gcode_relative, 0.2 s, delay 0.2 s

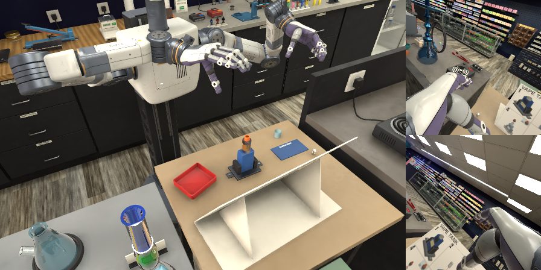R 526 -21 391, 68 31 -67, 58 33 74, 96, tips 15 -12 123, 21 106 124, 4 106 125, -13 107 122, -28 104 102. L 454 366 325, 60 -55 -58, -68 -73 -2, 96, tips 15 12 123, 21 -106 124, 4 -106 125, -13 -107 122, -28 -104 102. Base. Camera 1040 -432 743, -66 40 -64, 55 84 -4

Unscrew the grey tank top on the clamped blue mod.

T1 G91 G1 X0.2 Y-0.9 Z-0.7 A0.1 B0.3 C0.0 S96.0
